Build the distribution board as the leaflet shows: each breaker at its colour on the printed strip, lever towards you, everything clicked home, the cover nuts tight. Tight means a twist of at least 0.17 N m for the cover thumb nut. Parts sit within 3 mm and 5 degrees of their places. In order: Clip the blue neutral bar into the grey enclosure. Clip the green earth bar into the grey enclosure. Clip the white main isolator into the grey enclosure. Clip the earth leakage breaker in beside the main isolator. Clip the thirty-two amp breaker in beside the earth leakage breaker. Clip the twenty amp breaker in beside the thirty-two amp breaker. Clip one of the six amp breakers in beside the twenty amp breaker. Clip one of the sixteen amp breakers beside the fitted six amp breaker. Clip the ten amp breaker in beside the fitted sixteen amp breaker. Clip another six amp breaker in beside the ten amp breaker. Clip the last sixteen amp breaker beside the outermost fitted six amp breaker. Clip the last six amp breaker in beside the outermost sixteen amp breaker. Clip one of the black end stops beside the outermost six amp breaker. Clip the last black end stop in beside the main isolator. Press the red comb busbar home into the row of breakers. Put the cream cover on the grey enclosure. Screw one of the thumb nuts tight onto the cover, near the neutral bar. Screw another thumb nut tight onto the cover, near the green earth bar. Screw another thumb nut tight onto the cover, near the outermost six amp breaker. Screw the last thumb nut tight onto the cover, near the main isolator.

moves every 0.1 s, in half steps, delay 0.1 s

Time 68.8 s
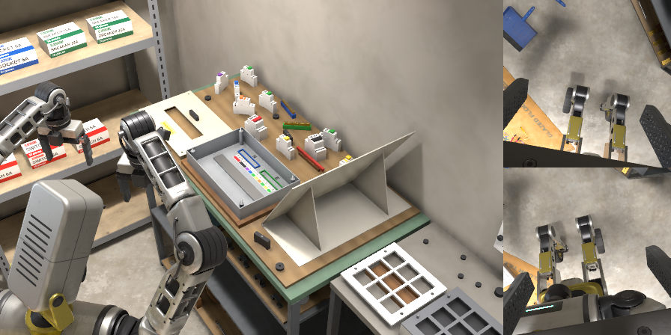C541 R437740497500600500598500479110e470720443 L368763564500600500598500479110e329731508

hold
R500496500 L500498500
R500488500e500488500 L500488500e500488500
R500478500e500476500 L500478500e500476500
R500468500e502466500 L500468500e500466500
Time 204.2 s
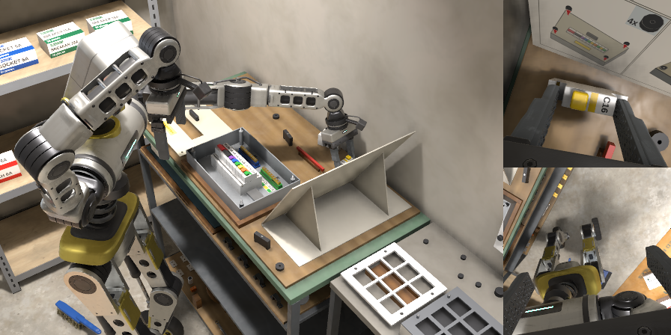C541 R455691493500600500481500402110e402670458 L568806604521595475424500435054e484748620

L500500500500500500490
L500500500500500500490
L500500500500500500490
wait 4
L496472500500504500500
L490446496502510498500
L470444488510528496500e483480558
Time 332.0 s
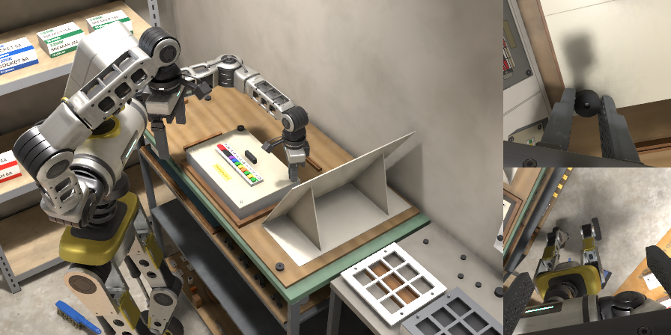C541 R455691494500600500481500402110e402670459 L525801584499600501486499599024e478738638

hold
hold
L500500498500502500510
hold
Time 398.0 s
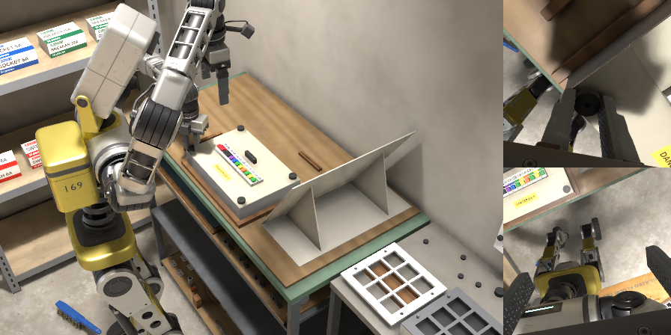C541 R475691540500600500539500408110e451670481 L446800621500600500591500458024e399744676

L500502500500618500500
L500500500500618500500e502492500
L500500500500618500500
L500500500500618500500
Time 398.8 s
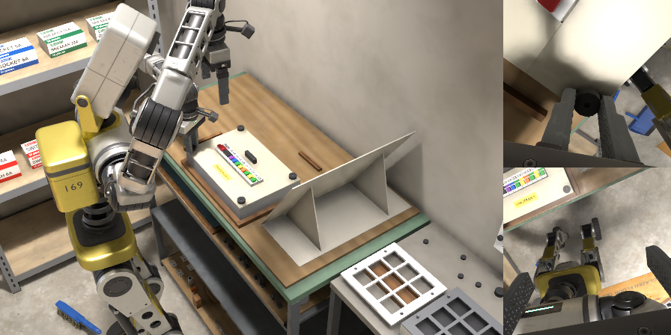C541 R475691540500600500539500408110e451670481 L446800621500600500441500420024e399742676

L500500498500618500500
L500500498500618500500e502492500
L500500498500618500500
L500500498500618500500
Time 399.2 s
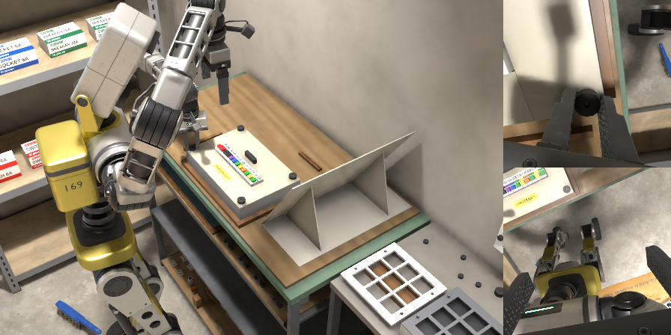C541 R475691540500600500539500408110e451670480 L446800621500600500400500495024e400741676

L500500498500618500500
L500500498500618500500e502494500
L500500498500620500500
L500500498500620500500
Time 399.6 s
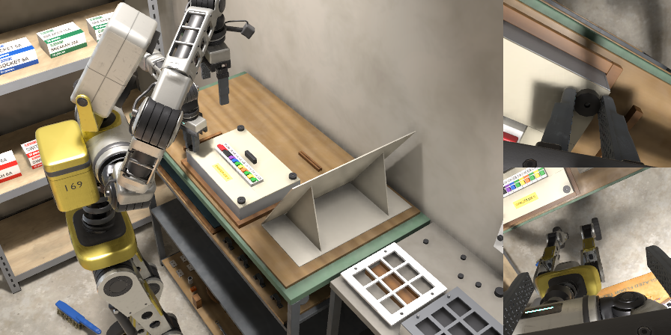C541 R475691540500600500539500408110e451670480 L446800621500600500433500574024e400740676

L498500498500618500500e502490500
L498500498500614500500
L498500500500600500500
L498500500500574500510
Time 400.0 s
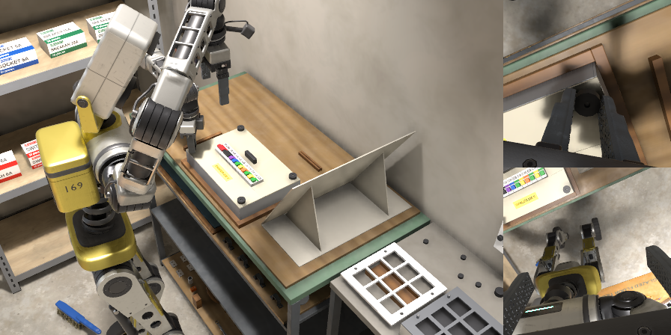C541 R475691540500600500539500408110e451670481 L446800621500600500515500599024e400739676

L498500500500514500507
L500500500500452500500
L502500500502412500500
L500500500500392500500e502500498
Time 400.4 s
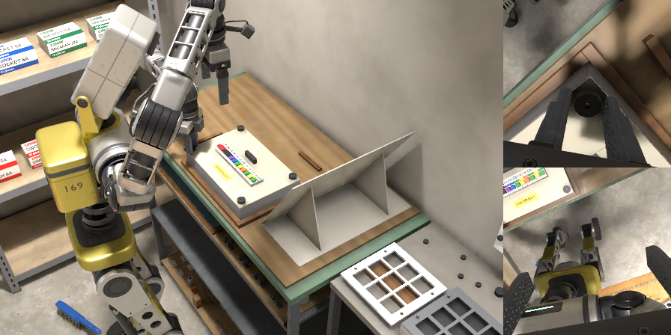C541 R475691540500600500539500408110e451670481 L446800621500600500529500596031e400739677

L500500500500384500500
L500500500500382500500
L500500500500382500500
L500500502500382500500e500500500
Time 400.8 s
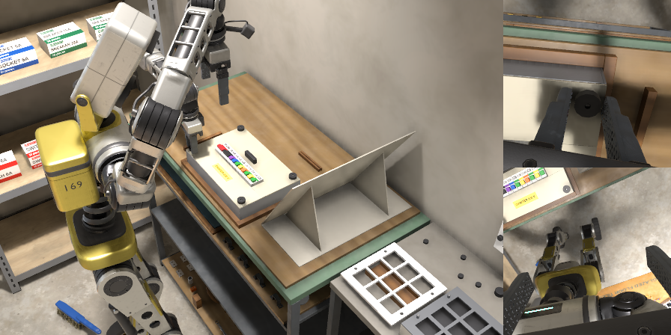C541 R475691540500600500539500408110e451669480 L446800621500600500447500585031e400740676

L500500500500382500500
L500500500500382500500
L500500500500382500500
L500500500500382500500
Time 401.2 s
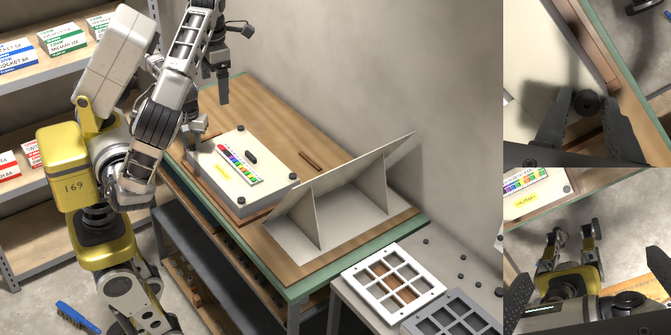C541 R475691540500600500539500408110e451670481 L446800621500600500401500513031e400741676

L500500500500382500500e500502500
L500500500500382500500
L500500500500382500500
L500500500500382500500
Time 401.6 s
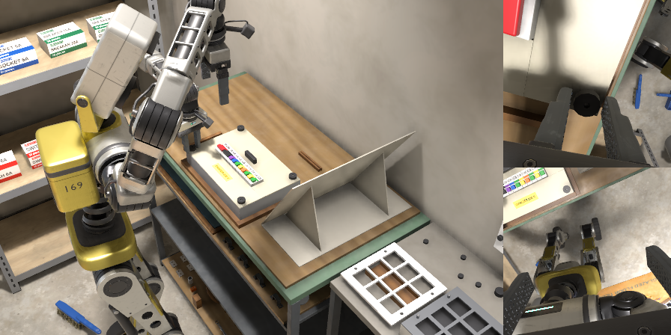C541 R475691540500600500539500408110e451670481 L446800621500600500428500431031e400742676

L500500500500382500500e500500500
L500500500500382500500
L500500500500382500500
L500502500500382500500
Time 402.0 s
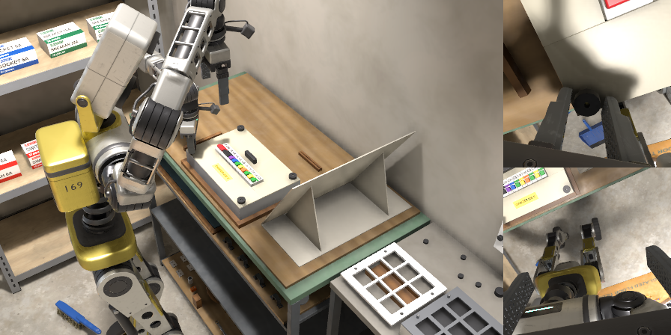C541 R475691540500600500539500408110e451670481 L446800621500600500508500400031e400743676

L500500500500382500500
L500500500500382500500e500500500
L500500500500382498500
L500500500500386498500
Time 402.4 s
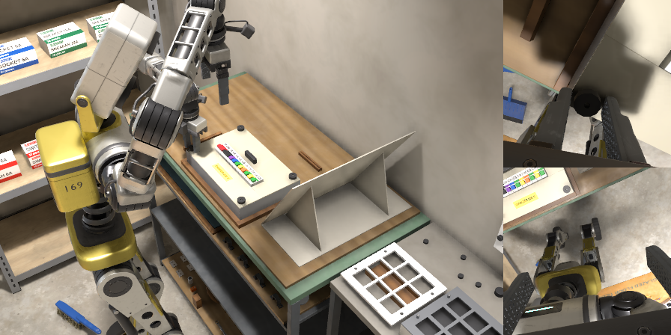C541 R475691540500600500539500408110e451670481 L446801621500600500583500444031e399744676

L500500500500402500500
L500500500500422500487
L500500498500454500500
hold
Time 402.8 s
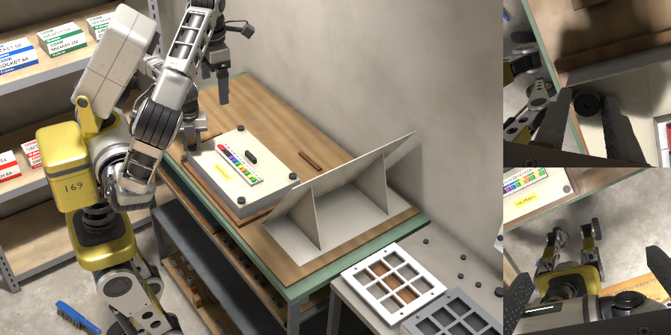C541 R475691540500600500539500408110e451670481 L446801621500600500599500514031e399746676

hold
hold
hold
L500500500500522500500
L500500500500548500500e500490502
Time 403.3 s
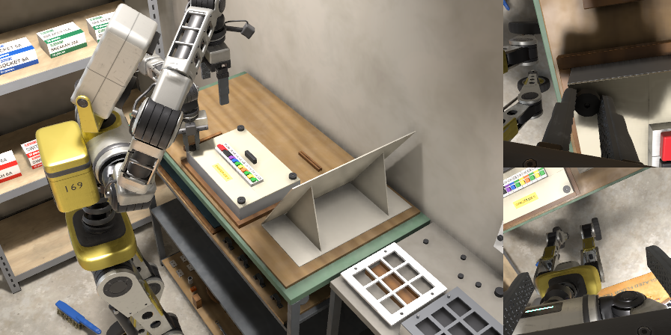C541 R475691540500600500539500408110e451670481 L446801621500600500598500521023e399746676

L500500500500580500500
L500500500500604500500
L500500500500614500500
L500500500500618500500
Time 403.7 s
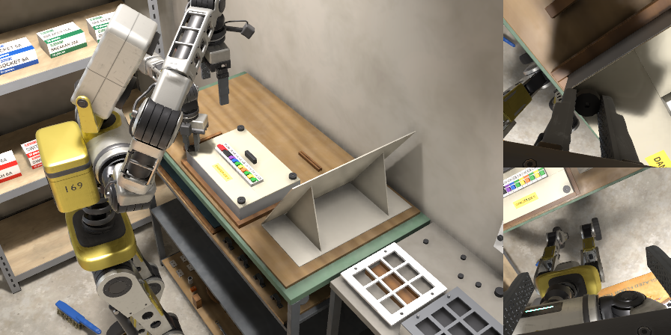C541 R475691540500600500539500408110e451670481 L446801621500600500594500466022e399744676

L500500500500618502500e504490500
L500500500500618502500
L500500500500618500500
L500500500500618500500
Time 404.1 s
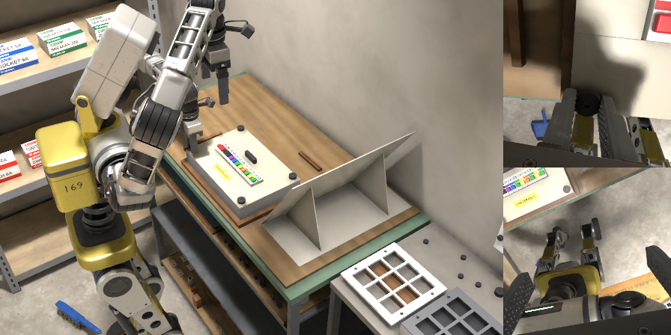C541 R475691540500600500539500408110e451670481 L446801621500600500533500406022e399743676

L500500500500618500500
L500500500500618500500e502490500
L500500498500618500500
L500500498500618500500
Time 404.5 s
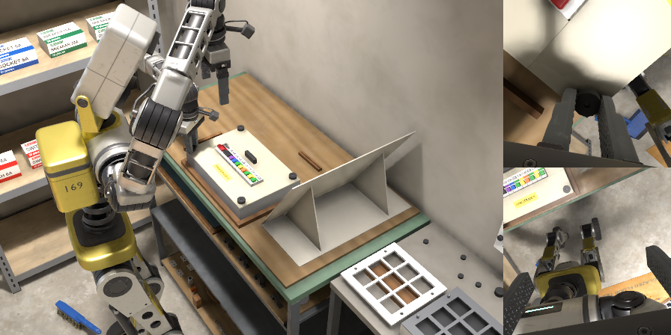C541 R475691540500600500539500408110e451670481 L446801621500600500447500415022e399742676

L500500498500618500500
L500500498500618500500
L500500498500618500500e502492500
L500500498500618500500
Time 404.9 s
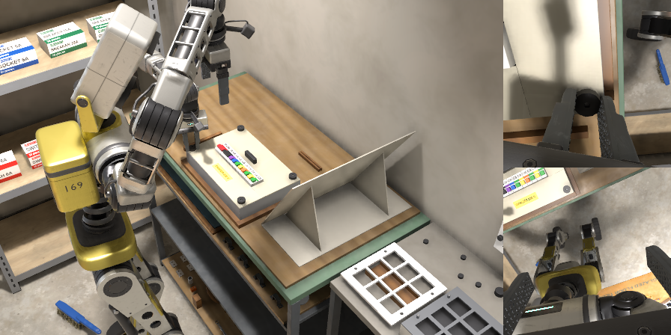C541 R475691540500600500539500408110e451670481 L446801621500600500401500487022e400742676

L500500498500618500500
L500500498500618500500
L500500498500620500500e504488500
L500500498500616500500
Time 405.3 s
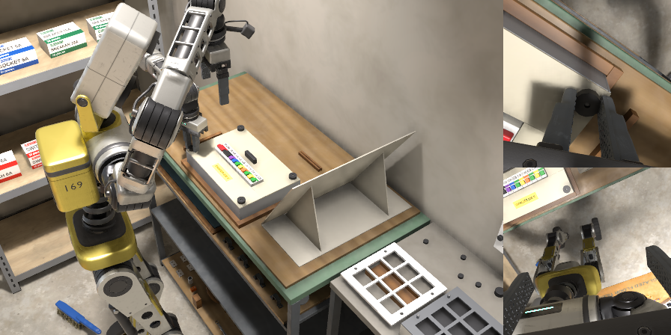C541 R475691540500600500539500408110e451670480 L446801621500600500427500568023e400740676

L500500500500592500500
L500500500500564500500
L500500500500536500500
hold
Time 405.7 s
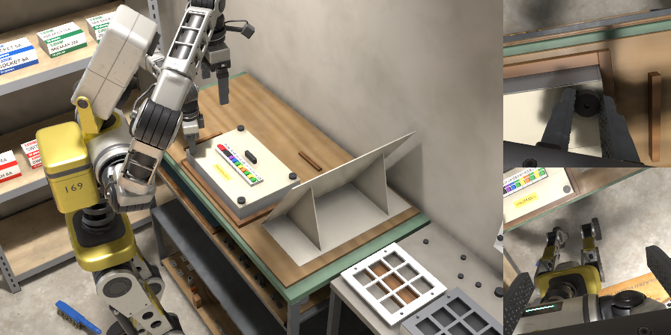C541 R475691540500600500539500408110e451670481 L446801621500600500485500599024e400739676

hold
L500500500500502500510
hold
hold
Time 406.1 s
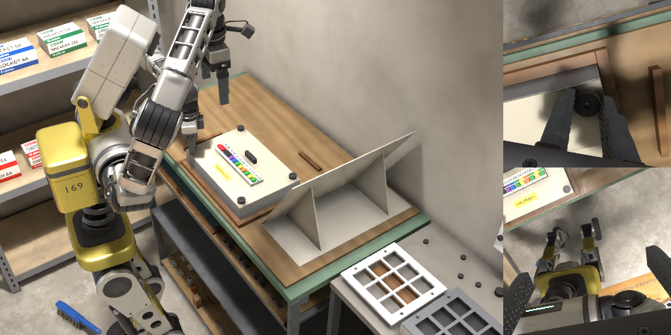C541 R475691540500600500539500408110e451670481 L446801621500600500491500600034e400739676

hold
L500496500
L500476500
L500450500
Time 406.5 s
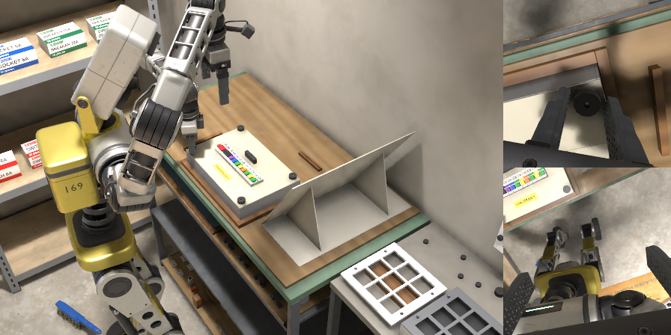C541 R475691540500600500539500408110e451670481 L446800621500600500492500600034e400739676

L500428500
L500416500500500500526
L500426500
L500444500
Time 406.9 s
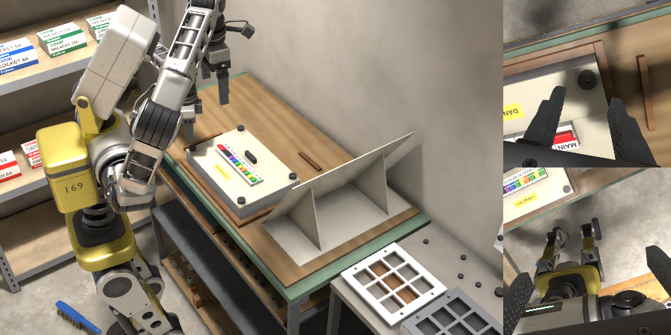C541 R475691540500600500539500408110e451670481 L446784621501600500492500600057e400733677

L500470500
L500490500
hold
hold
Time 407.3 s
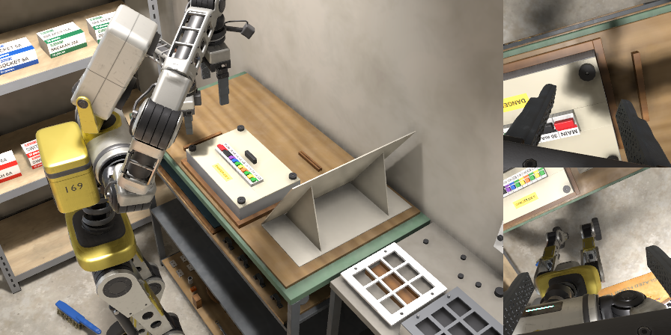C541 R475691540500600500539500408110e451670481 L446778621500600500492500600060e400730676

hold
hold
hold
hold
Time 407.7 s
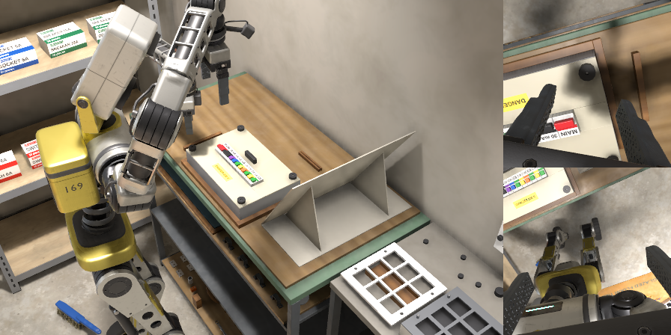C541 R475691540500600500539500408110e451670481 L446778621500600500492500600060e400730676

hold
hold
hold
hold
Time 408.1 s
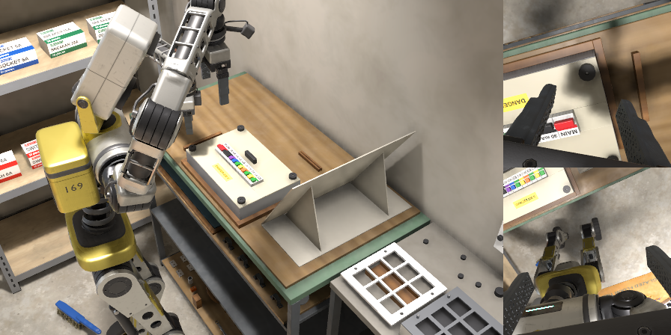C541 R475691540500600500539500408110e451670481 L446778621500600500492500600060e400730676

done
